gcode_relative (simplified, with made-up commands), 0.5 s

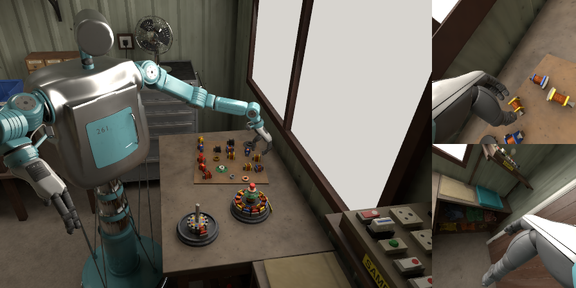R 451 -375 437, 0 0 -100, 100 0 0, 96, tips 15 -12 123, 21 106 124, 4 106 125. L 408 632 76, -22 -13 -97, -84 -48 26, 39, tips 15 -20 124, 24 -73 125, 6 -74 126. Base. Camera 1038 -567 960, -51 67 -54, 79 62 2

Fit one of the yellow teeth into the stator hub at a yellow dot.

T2 G91 G1 X0.7 Y-3.0 Z-30.6 A-0.1 B0.0 C0.5 S38.8
